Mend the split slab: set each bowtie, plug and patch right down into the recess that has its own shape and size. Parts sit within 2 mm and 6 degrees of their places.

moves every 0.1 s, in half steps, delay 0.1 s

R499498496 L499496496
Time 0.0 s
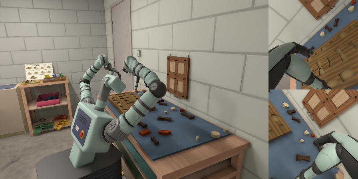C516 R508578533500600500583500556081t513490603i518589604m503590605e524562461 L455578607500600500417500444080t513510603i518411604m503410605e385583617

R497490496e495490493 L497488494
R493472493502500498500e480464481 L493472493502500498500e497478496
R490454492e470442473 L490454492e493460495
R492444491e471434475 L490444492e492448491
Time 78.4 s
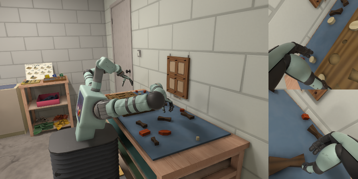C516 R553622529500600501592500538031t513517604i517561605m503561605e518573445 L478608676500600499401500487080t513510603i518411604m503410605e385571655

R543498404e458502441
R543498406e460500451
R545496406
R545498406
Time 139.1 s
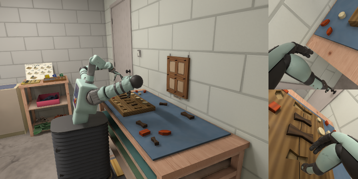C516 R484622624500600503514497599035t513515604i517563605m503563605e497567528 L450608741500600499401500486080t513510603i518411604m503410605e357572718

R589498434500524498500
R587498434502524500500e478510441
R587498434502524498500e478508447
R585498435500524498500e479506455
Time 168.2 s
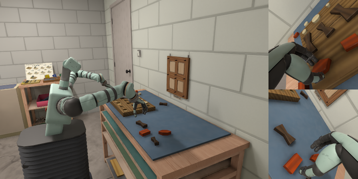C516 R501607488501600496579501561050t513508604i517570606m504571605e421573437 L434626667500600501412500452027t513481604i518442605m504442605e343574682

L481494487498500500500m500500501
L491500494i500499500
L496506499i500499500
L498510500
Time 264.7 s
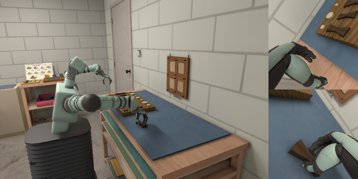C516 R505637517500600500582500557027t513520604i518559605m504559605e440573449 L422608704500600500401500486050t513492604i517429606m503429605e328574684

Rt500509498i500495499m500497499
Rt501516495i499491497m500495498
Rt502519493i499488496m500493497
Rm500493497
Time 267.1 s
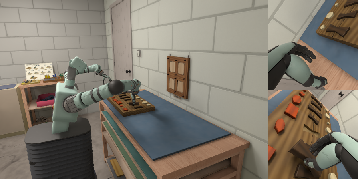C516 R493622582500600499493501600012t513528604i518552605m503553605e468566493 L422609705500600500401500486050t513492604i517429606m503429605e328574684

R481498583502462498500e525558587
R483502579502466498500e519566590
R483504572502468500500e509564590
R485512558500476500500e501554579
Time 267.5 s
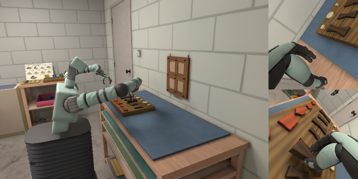C516 R489622602501600499465501594012t513528604i518552605m503553605e473577513 L422608705500600500401500486050t513492604i517429606m503429605e328574684

R491514536500486500500e496538554
R495510517502494500500e497528529
R496504503e500518512
hold
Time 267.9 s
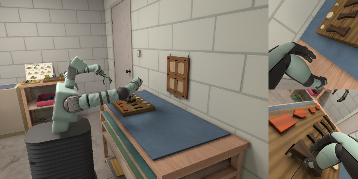C516 R487626611500600499453500588012t513528604i518552605m503553605e473586524 L422609705500600500401500486050t513492604i517429606m503429605e328574684

hold
hold
Rm501493497
hold
R499496494
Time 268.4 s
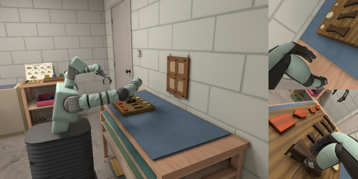C516 R487626612500600500453500588012t513528604i518552605m503553605e473586524 L422609705500600500401500486050t513492604i517429606m503429605e328574684

hold
hold
hold
R499502494502498500500
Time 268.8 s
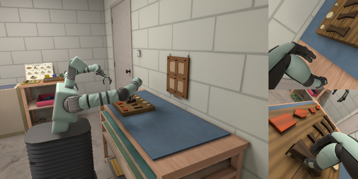C516 R487626611500600500453500589012t513528604i518552605m504553605e473586524 L422609705500600500401500486050t513492604i517429606m503429605e328574684

R500508492506496501500
R498508492
R499506494
R499506496
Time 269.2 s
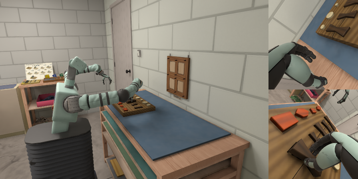C516 R487628610500600503452498588012t513528604i518552605m504553605e474588522 L422609705500600500401500486050t513492604i517429606m503429605e328574684

R498508498
R499512496
R499512496
hold
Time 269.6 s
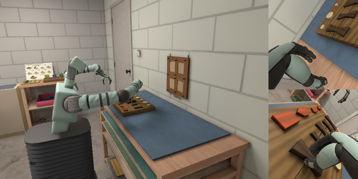C516 R487629610500600503452497588012t513528604i518552605m504553605e474589522 L421608705500600500401500486050t513492604i517429606m503429605e328574684

hold
hold
R500504498t501509497i499494498m500496498
R500500498t500501500i500500501m500499500
R500494498t500499500i500501500m500501500
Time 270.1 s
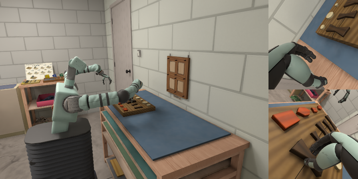C516 R487629610500600503452497588012t513527604i518552605m504553605e474589522 L421609705500600500401500486050t513492604i517429606m503429605e328574684

R500490498t500499500i500502500m500502500
R499480496t500498500i500502500m500502500
R500468492t500498500i500503500m500503500
R506474478500502500500t499492500i500508500m500508500
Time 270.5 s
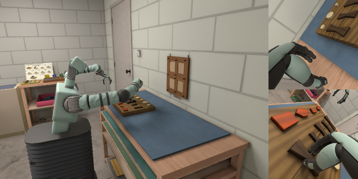C516 R487627610500600502452498588017t513525604i518555605m504555605e474588522 L422609705500600500401500486050t513492604i517429606m503429605e328574684

R512486469496502499500t499492500i500507500m500507500
R510494476
R504498489498502500500m499501500
R501506496
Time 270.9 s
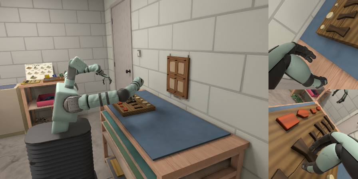C516 R489624606500600501453500588032t512517604i518562605m504562605e474586520 L422608705500600500401500486050t513492604i517429606m503429605e328574684

R499512496
R499514496
R501518496
R503526495i500501500m500501501
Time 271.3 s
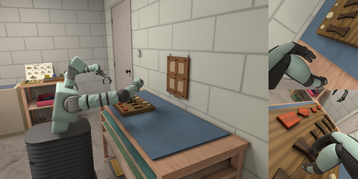C516 R490626606500600501453499589032t512517604i518561605m503562605e474587519 L421608705500600500401500486050t513492604i517429606m503429605e328574684

R503528495
R503528495i500502501m501502501
R503528495
hold
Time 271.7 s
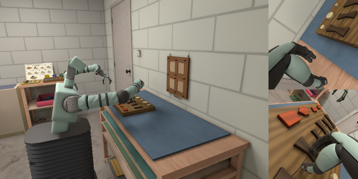C516 R490627606499600502454497589032t512517604i518562604m503562604e474589519 L421608705500600500401500486050t513492604i517429606m503429605e328574684

hold
R503498495t500496500i500505501m500506501e499486506
R503466495t500491500i499512501m500513501e495466507
R499432494t500487500i499517500m500518500e495468507
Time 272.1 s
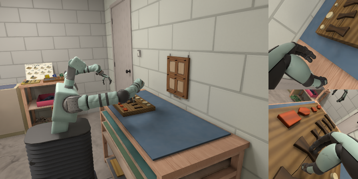C516 R490627605499600501453498588038t512515604i518565605m504565605e474588519 L422609705500600500401500486050t513492604i517429606m503429605e328574684

R489410488500500498500i500510500m500510500e494470499
R481410473502500500500i500503500m500503500
R476420462m500498500
R472454452502500502500i500498500
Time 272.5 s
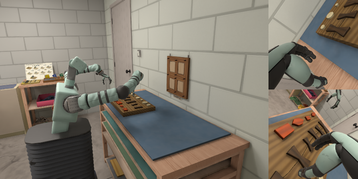C516 R488609602500600502453499589061t512504604i517577606m504577605e474581517 L421608705500600500401500486050t513492604i517429606m503429605e328574684

R470484449
R475496456
R484498470
R491500485
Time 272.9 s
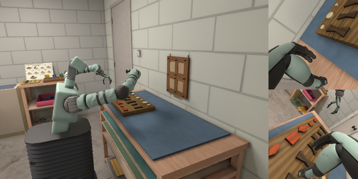C516 R483605593500600503454497589060t512503604i517575606m504576605e473578506 L422608705500600500401500486050t513492604i517429606m503429605e328574684

hold
R498498498
hold
hold
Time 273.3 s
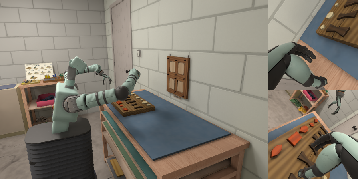C516 R482605592499600502454498589060t512503604i517575606m504576605e473578504 L422609705500600500401500486050t513492604i517429606m503429605e328574684

hold
hold
hold
hold
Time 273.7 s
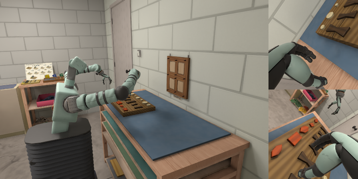C516 R482605592499600502453498588060t512503604i517575606m504576605e473578504 L422608705500600500401500486050t513492604i517429606m503429605e328574684

hold
hold
hold
hold
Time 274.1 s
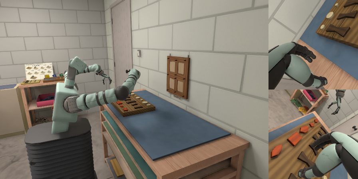C516 R482605592499600502453498588060t512503604i517575606m504576605e473578504 L422609705500600500401500486050t513492604i517429606m503429605e328574684

done
